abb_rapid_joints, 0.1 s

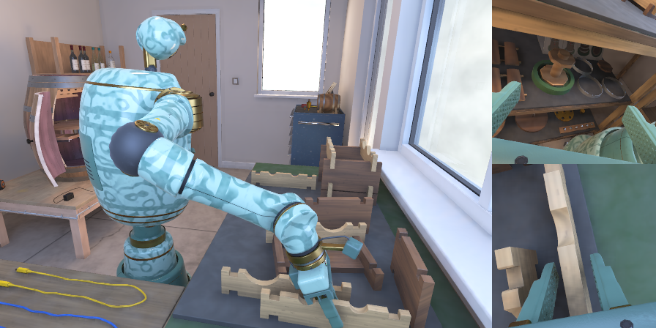R joints 98 132 -116 98 88 -47 -148, 138 -722 49, 31 -32 -89, -72 -69 -1, 36. L joints -10 57 -23 107 140 -52 104, 314 202 -10, 21 -91 -36, -93 -30 20, 110. Torso joints 355. Base. Camera -269 -1002 487, 55 78 -30, 82 -57 1
T_ROB_R: MoveAbsJ [98.0,132.4,-116.2,98.5,87.9,-46.6,-148.3], vmax, fine, tool0;
T_ROB_R: g_MoveTo 35.7;
T_ROB_L: MoveAbsJ [-9.9,57.0,-22.6,106.9,140.3,-51.7,104.3], vmax, fine, tool0;
T_ROB_L: g_MoveTo 110.0;
Set_torso [355.5];
Set_base [0.0,0.0,0.0];

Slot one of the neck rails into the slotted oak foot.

T_ROB_R: MoveAbsJ [98.0,132.3,-116.9,98.3,87.3,-45.7,-148.1], vmax, fine, tool0;
T_ROB_L: MoveAbsJ [-10.0,57.0,-22.6,107.0,140.3,-51.7,104.3], vmax, fine, tool0;
Set_base [0.1,0.1,0.0];
